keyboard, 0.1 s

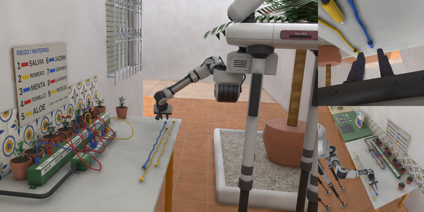R 47 536 1925, 13 71 69, -99 1 17, 26. Base. Camera 592, 1 23 97, 100 -2 0

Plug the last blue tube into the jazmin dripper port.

-
